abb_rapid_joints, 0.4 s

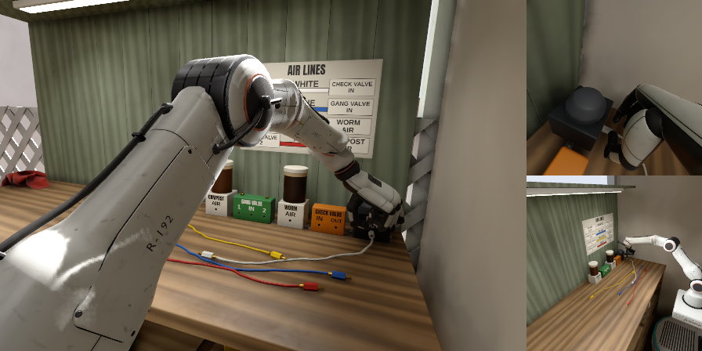R joints 11 40 65 -59 70 80, 798 -262 40, 25 0 -97, 1 -100 1, 8, tips 23 45 155, 25 86 157, 10 62 96, -14 59 82, -32 58 75. Torso joints 376. Base. Camera 1 -210 329, 93 32 -19, 34 -94 4
MoveAbsJ [11.1,39.6,65.1,-59.2,70.2,79.8], vmax, fine, tool0;
g_MoveTo 8.0;
Set_thumb [22.9,44.7,154.8];
Set_index [25.0,86.1,157.3];
Set_middle [9.6,61.9,96.3];
Set_ring [-14.1,59.4,82.5];
Set_little [-31.8,57.6,74.8];
Set_torso [376.4];
Set_base [0.0,0.0,0.0];

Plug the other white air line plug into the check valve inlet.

MoveAbsJ [12.2,27.7,79.1,-58.8,67.6,81.1], vmax, fine, tool0;
g_MoveTo 6.1;
Set_thumb [24.4,46.7,154.8];
Set_index [25.0,87.1,156.3];
Set_middle [8.9,61.3,103.7];
Set_ring [-14.1,56.1,91.3];
Set_little [-30.0,54.6,83.1];
Set_base [0.1,0.0,0.0];
